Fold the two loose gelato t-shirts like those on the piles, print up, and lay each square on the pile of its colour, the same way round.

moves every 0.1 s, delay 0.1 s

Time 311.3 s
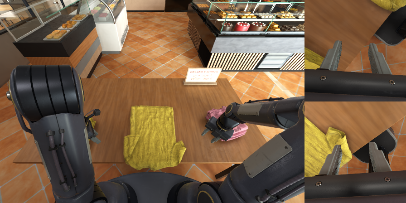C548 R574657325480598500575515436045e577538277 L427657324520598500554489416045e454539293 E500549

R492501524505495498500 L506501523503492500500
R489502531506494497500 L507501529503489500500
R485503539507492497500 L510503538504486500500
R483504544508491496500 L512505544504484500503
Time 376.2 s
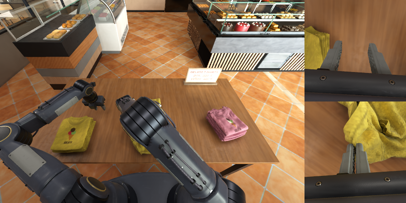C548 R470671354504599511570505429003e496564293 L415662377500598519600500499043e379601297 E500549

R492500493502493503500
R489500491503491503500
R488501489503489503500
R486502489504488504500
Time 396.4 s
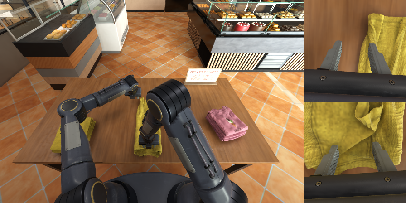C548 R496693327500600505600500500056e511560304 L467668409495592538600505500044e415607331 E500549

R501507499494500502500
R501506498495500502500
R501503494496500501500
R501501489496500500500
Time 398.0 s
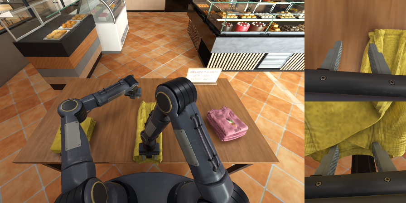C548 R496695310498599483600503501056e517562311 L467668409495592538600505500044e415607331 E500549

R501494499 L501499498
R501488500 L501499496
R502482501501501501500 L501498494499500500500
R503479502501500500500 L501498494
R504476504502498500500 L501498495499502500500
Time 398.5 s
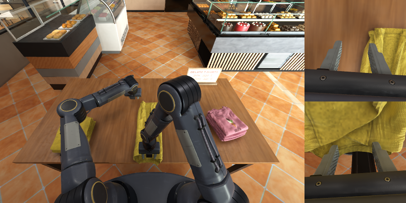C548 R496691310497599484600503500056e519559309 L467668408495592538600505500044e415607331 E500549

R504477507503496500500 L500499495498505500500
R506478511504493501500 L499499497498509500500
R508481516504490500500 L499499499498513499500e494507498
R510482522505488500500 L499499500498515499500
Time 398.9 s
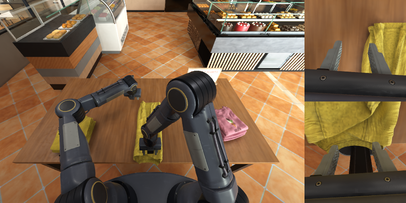C548 R498681314497599488600503508056e526550303 L467668407499593536599505490044e413607330 E500549

R510483527506486500500 L499500500497516499500
R511485531506486501500 L500500501498516500500
R512487533506487501500 L499500501498516499500
R512490535505487500500 L499501501498516499500
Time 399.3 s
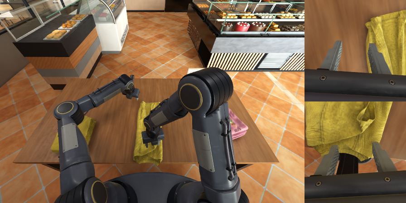C548 R501675324498600495597503525056e531548302 L467668407507594532596503471044e412609329 E500549

R511491536506487500500 L499501501497516499500
R510494535506487501500 L501500500498516500500e503509502
R509496535506486501497 L501500500498516500503
R509498534505485501500 L501501500499515501500
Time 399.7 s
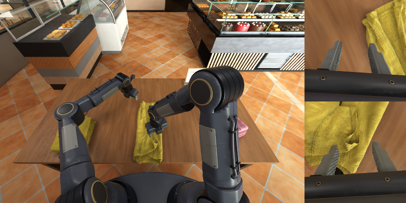C548 R506672339498600502590501543056e537548305 L466668408515595526586501449044e411611329 E500549

R507499533504485501500 L502500501500514502500
R508500533503485500500 L504500500501513503500
R507499535504484500500 L504501500502513503500
R507499536504484501500 L506501501502513503500
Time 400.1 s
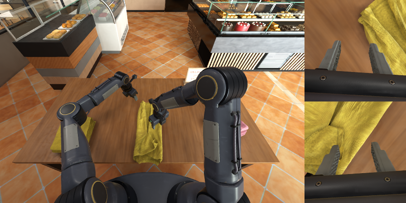C548 R509671354496600507579499561053e543552310 L467669409518596522574502433047e413612330 E500549

R507499535504485501500 L507501501501513503500
R507500537504485501500 L508502501501514503500
R506499537504485501500 L507503501501513503503e511507506
R504500537504484501497 L508503501501513503500
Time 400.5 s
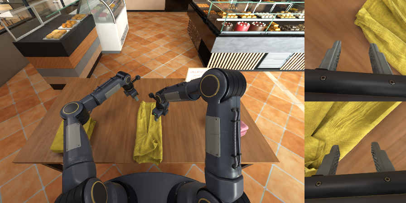C548 R512671369493599511563496577053e549558316 L469670409518596521559506420047e416612331 E500549

R503499536504484501500 L509503502501513503500
R502500536504484501500 L509504502501514503500
R502499536504484501500 L510504502501514503500
R500500535503484501500 L509504502502514503500
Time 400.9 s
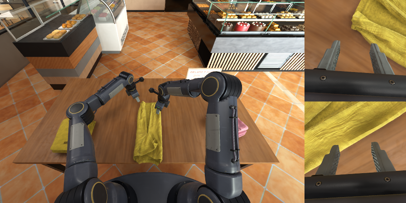C548 R513672387488598514541492591050e555569325 L473672411518597518540510409050e422615334 E500549

R499502533503485501500 L509505502502514502500
R498506531503485500500 L509507502501514501500
R498510530503486500500 L510510502501514501500
R496512526503487501500 L509510502501512501500
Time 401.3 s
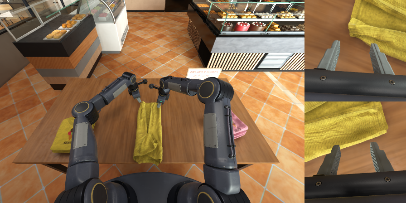C548 R513673399485598514523489597050e555578330 L476675412518597517523512403050e425616335 E500549

R497512522503489501500 L508510502501511501500
R497511518502491501500 L507508502501509501500
R498510515502492500500 L507507501501508501500
R498507512502494500500 L505506500501506500500
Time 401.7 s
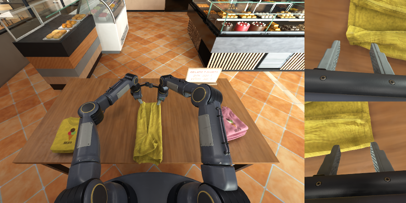C548 R511678409481597514506487599050e553590334 L480679413519597515506514401050e430618336 E500549

R498504508501496500500 L504504500501504500500
R499502504
L501500499
hold
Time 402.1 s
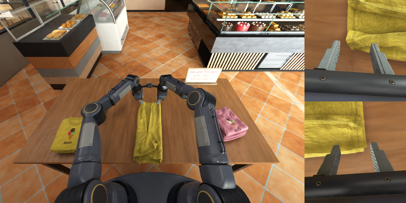C548 R511681413480597514500485599050e551597336 L481681413520597514500514401050e432619336 E500549

hold
R500503500501500500500 L500502500
R499507502 L501506502e508507501
R498512503 L501511504e511510501
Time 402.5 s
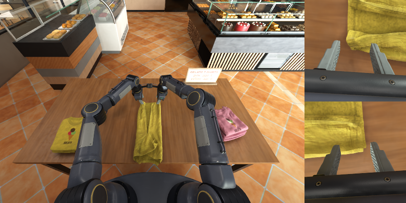C548 R511682413480597515500485599050e551597336 L481682414520597514500515401050e432619336 E500549

R498513504500500500503 L501513504501500500503e511511502
R498515504 L501514504
R499516503501500500500 L501516502
R500518501 L500517501
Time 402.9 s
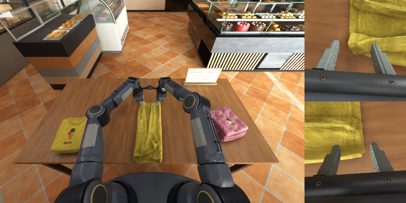C548 R510688416480597515500485599050e548603337 L482688416520597515500515401053e435623337 E500549

R501516500500500500503 L500515499
R500514499 L501513499500500500500
R500509498 L500510498499500500500
R500505495498500500500 L500506495497500500500
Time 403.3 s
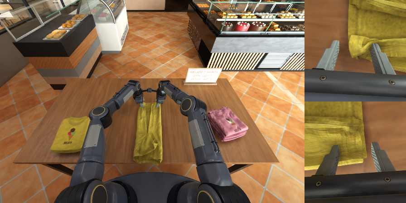C548 R510695416480597515500485599053e547610338 L482694416520597515500515401053e438627336 E500549

R501502491495500500500 L500503491495500500500
R500502488493500500500 L500504488493500500500
R500503486492500500500 L500504486492500500500
R500502485491500500500 L500504484491500500500
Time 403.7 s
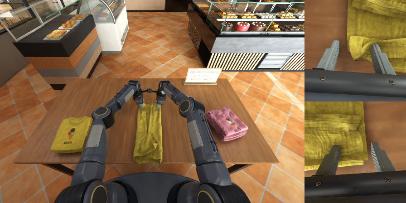C548 R510696413480598508500492600053e546612338 L482696414520598507500507400053e440627337 E500549

R500502485491500500500 L501504484491500500500
R500502486492500500500 L500504485492500500500
R500501488494500500500 L501503488494500500500
L500503492496500500500
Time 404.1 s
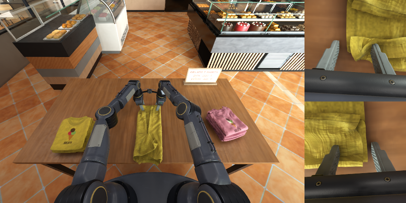C548 R510697408480598496500504600053e543617338 L482697408520598496500495400053e444628337 E500549

hold
hold
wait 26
R501500497500500500492 L500502497500500500492
R501500496500500500485 L500502496500500500485
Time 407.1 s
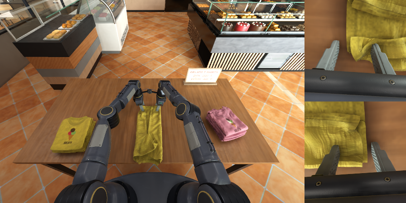C548 R510697407480598494500506600053e542618338 L482697407520598493500493400053e447628337 E500549

R501499495 L500502495
R500500494500500500478 L500502494501500500485
R500500495 L499503494
R500500495500500500493 L499503494501500500492
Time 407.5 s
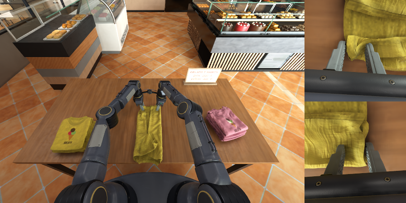C548 R510697406480598494500506600031e544615338 L482697406520598493500492400032e444628337 E500549

R500500494 L500503494
R501501494500500500493 L500504495500500500493
R501501494 L500504494
R501501495500500500493 L500504494500500500492
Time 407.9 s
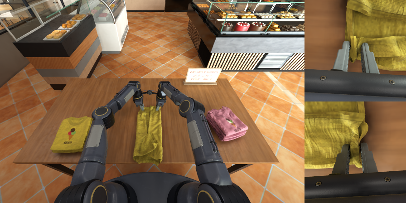C548 R510697404480598494500506600017e546612338 L482697405520598493500493400018e440628337 E500549

R500501494 L500504493
R500501494500500500496 L499504493500500500496e493508498
R500501494 L499504493e494507498
R500501495 L499504493500500500495
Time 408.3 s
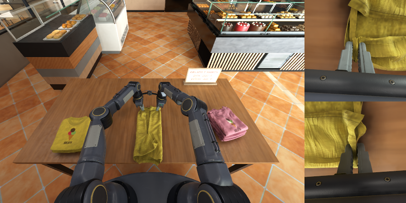C548 R510697403480598494500506600007e548610338 L482696403520598493500493400009e437628337 E500549

R500501495
L499504496
hold
hold
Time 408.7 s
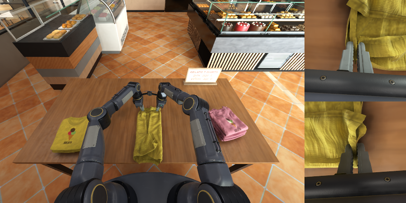C548 R510697402480598494500506600007e549608338 L482696402521598494499494400006e435628336 E500549

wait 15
R500495497 L499498496499500501500
R500488497 L499491496
R501478498499500500500 L500481497499500500500
R501470497498500500500 L500472497498500500500
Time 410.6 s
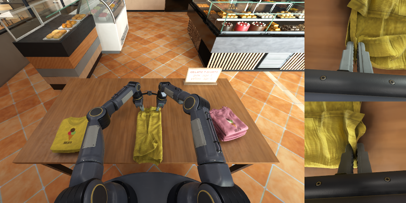C548 R510695401480598494500507600006e549606338 L482695401520598493499493400006e434627336 E500549

R500465495498500500500 L500465495497500500500
R499462491497500500500 L499462492
R499462489 L499462489498500500500e492486499
R499463488 L499463488
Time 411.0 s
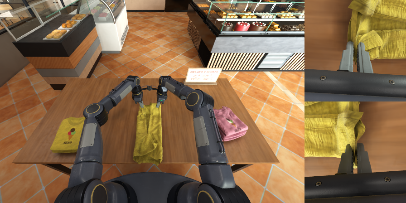C548 R510679399480598490500510599006e551594336 L482680399520597490499490401006e431619336 E500549

R500464486 L500464487
R500464485501500500500 L499464485501500500500
R500464483502499500500e512472488 L499464483502500500500
R500466481502499500500 L499466481502500500500
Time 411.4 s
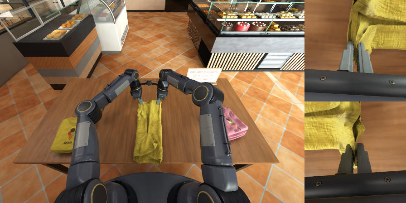C548 R509665393480598491500509600006e556581331 L481665394520597490500490401006e424612334 E500549

R501468478503500500500 L500468478504500500500
R500471476505500500500 L500471476505500500500
R499475474506500500500 L499475475506500500500e477489489
R500479475505500500500 L499479476505500500500
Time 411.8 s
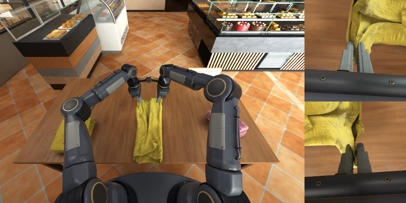C548 R509653386480598495500505600006e560570325 L481653386520598495500495400006e417605331 E500549

R500486480504500500500 L500486480504500500500
R500491486503500500490 L500491485503500500500
R501496492 L500496492
R501498497
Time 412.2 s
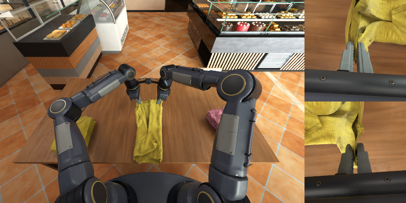C548 R509647378480598502500498600006e564560318 L481647379520598501500501400006e410602328 E500549

hold
hold
hold
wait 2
R500500505500500500500 L500499505499500500500
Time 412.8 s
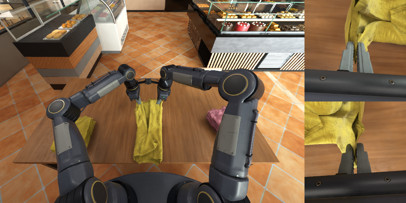C548 R509646377480598502500498600005e564560317 L481647378520598501500502400006e410602327 E500549

R500500512498500500500 L500499511498500500500
R500500518497500500500 L500500518497500500500
R500500520497500500500 L500501521497500500500
R500500521497500500500 L500501521496500500500e523505511
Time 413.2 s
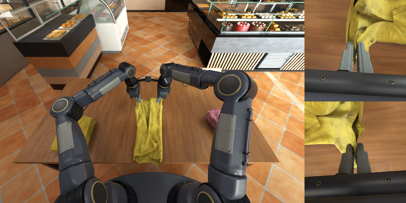C548 R509647382480598499500501600005e562564320 L481647382520598499500499400006e414602329 E500549

R500501521496500500500 L500500521496500500500e526504511
R500501519497500500500 L500500518497500501500e524503509
R500500515498500500500 L500500515498499501500
R500499507499500500500 L500500507
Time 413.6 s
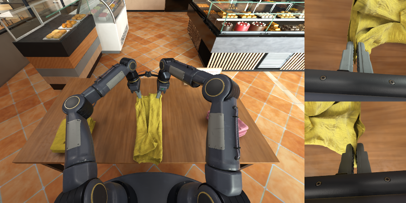C548 R509647391480598493499507600005e556574327 L481647392520598492499492400006e425603334 E500549

hold
hold
hold
L500499499
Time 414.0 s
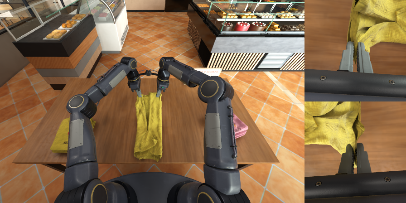C548 R509647393480598492499508600005e555575328 L481648393520598492500492400006e425603334 E500549

hold
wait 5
R501498495 L500499495
R501498490501500500500 L500498490
R500497485502500500500 L500497485502500500500
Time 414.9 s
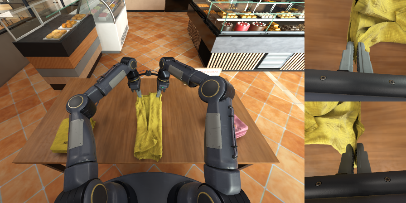C548 R509647392480598493499507600005e556574328 L481648392520598492500492400006e425603334 E500549

R500497481502500500500 L500497481
R500497476503500500500 L500497476503500500500
R501498471503500500500 L500498472503500500500e477501490
R501498468504500500500 L500498468504500499500e477502490
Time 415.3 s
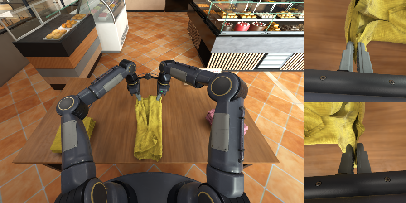C548 R509646384480598496499504600005e560567323 L481647384519598496500496400006e417602331 E500549

R501499465504500500500 L500498465504500499500e475500487
R501499464505500500500 L500499464504500500500e476497486
R501500465505500500500 L500500465505500500500e479497487
R500506466505500500500 L500506466505501500500e480500487
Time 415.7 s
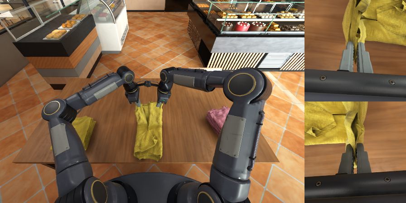C548 R509646368480598504500496600005e566555311 L481647369520598503500503400006e404601324 E500549

R500512468506500500500 L500512468506501500500e482504488
R500517470506500500500 L500517470506500500500
R500519471506500500500 L500519471506500500500
R500521473507500500500 L500521473506500500500
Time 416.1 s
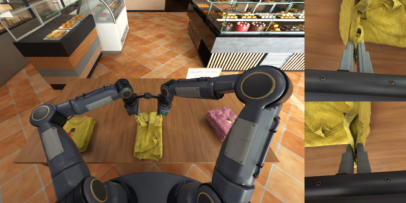C548 R509652357480597511500489599005e567550306 L481652358520597511500511401006e399602320 E500549

R500522473507500500500 L500522473507500500500e488508491
R500523474508500500500 L500523473508500500500e489510492
R500524475508500500500 L500523475508500500500e490510493
R500525475508500500500 L500524475507500500500e493511495
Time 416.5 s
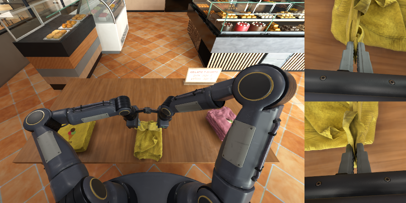C548 R509662347480596521500478598005e562547303 L480662347520596520500521402006e393605316 E500549

R500525476507500500500 L500524477507500500500e496513497
R500522478506500500500 L500522480507500500500
R500519481505500500500 L500519482506500500500
R501519482506500500500 L500519481506500500500
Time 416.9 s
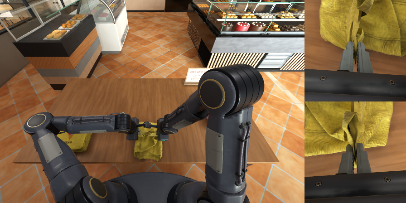C548 R509672337480593529500470595005e539543298 L480671338520593530500530405006e391610315 E500549

R501521482507500500500 L501522480506500501500
R501523481508500500500 L500524479507500501500
R501522482508500500500 L501523481506500500500e504528501
R501521484507500500500 L501521482506500500500e502530500
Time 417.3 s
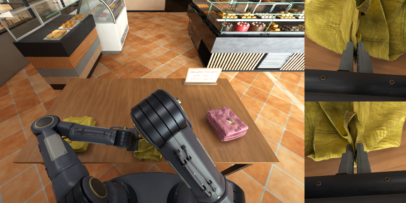C548 R509681330480590538500461592005e504553288 L480681330520590538500539408006e392616316 E500549

R501518486505500500500 L501518485505500500500
R502515488504500500500e470532489 L501515488504500500500
R501511491503500501500e478525491 L501511491503500500500
R500508493502500501500 L500507494502500501500
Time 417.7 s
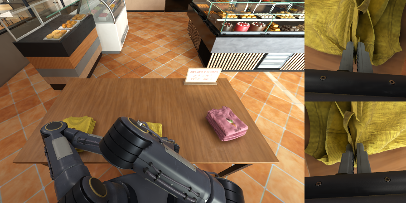C548 R509688325480587544499455589005e485569282 L481688325520588543500544410006e393627316 E500549

R501504495501500500500
L501500498501500500500
hold
hold
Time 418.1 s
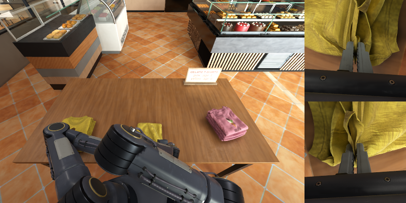C548 R509690324480587545499454589005e482573280 L481690324520587545500546411006e394629316 E500549

hold
R501499501500500500510 L501499501500500500510
R501498503 L501498503500500500509
R501497504 L501497504
R501497503500500500512 L501497503500500501516
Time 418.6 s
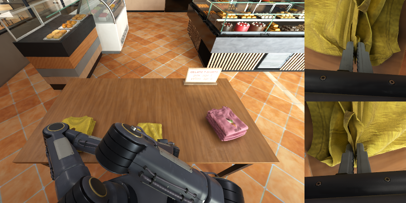C548 R509689324480587545499454589010e482573280 L481689325520587545500545411006e393629315 E500549

R500497503 L501497503
R500498503 L501498503501500500500
L500498502
R501499499 L500499499500500500500
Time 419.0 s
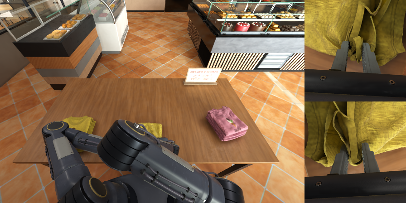C548 R509688326480587545499454589022e484571281 L481688326520587545500546411022e393628316 E500549

R501500495499500500500 L501500495498500500500
R501501491498500500500 L501501491497500500500
R501501485495500501500 L501501485495500500500
R501501480493500501500 L501501480493500500500
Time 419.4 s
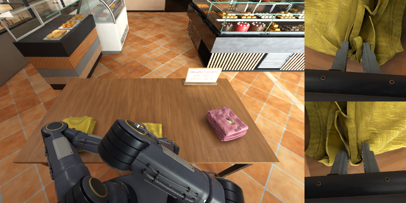C548 R509689324480588544499455589022e484570281 L481689325520588543500544410022e393627316 E500549

R501501476490500500500 L502500476490500500500e501502500
R501499475487500500500 L501498475488500500500e498499499
R501492481486500500500 L500492481487500500500e497489499
R502484488487500500504 L500485489487500501504e496482500
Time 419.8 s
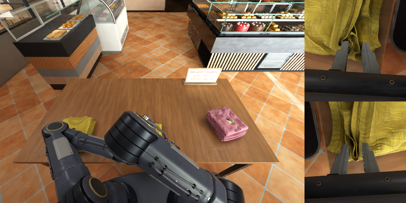C548 R509689316480593531500468595022e490564285 L481689316520593531500532405022e393628316 E500549

R502476497490500500500 L500476497490500500500
R502473502493500500500 L499473502493500500500
R502480503 L499481502496500500500
R502492501 L501492500
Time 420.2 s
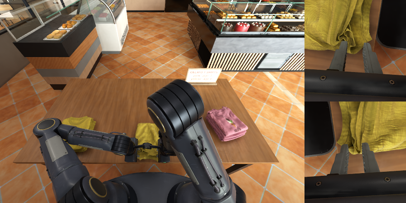C548 R509681313480597517500483598022e516547292 L480681314520596517500517401026e391619315 E500549

hold
hold
hold
hold
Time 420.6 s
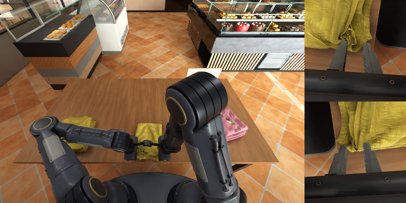C548 R510679314480597516500483599026e521545292 L480679314520597516500516401026e391617315 E500549

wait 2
L501500500
hold
L501500500
hold
L501500499
R501499499499500500508 L501499500500500500508
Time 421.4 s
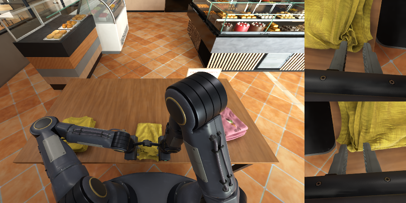C548 R510679314480597516500483599026e521545292 L480679314520597516500516401026e391617315 E500549

R501496503498500500500 L500495504498500500500
R502492508496500500500e562497523 L500491509497500500500
R503490512496500501500e582503529 L500489512496500500500
R505488518497500501507 L500489515496500500507
